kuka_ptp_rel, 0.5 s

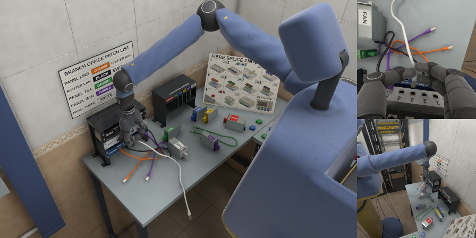R joints 102 6 -121 89 -63 16 79, 756 78 133, -7 -4 -100, -6 100 -4, 0, tips 0 -13 159, 15 5 160, -15 11 160. Torso joints 891. Base. Camera -125 637 1205, 54 -51 -67, -69 -73 1

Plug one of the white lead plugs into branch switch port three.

PTP_REL {A1 -0.80, A2 0.77, A3 0.50, A4 -1.84, A5 0.64, A6 2.22, A7 -1.44}
